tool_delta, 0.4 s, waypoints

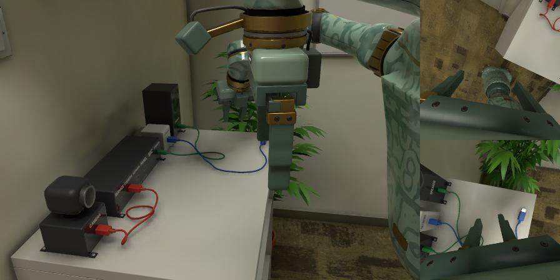R 54 385 1029, -10 91 41, 98 1 22, 36. L 62 191 391, 0 100 0, 2 0 100, 110. Base. Camera 1280, -2 41 91, 100 4 0

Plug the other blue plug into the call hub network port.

R479573514475499548504 L500500500500500500500 B500500500
